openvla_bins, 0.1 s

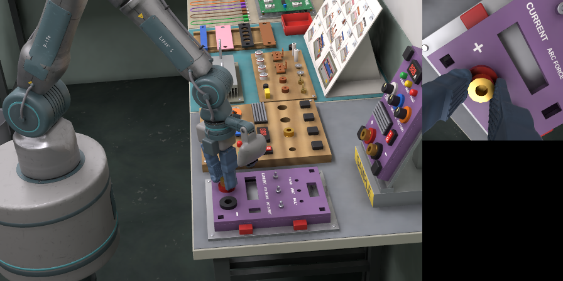R 42 96 1631, 15 85 50, 68 28 -68, 25. Base. Camera 1827, -7 -84 -54

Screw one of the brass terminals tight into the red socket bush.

127 129 127 130 153 144 44 128 128 128
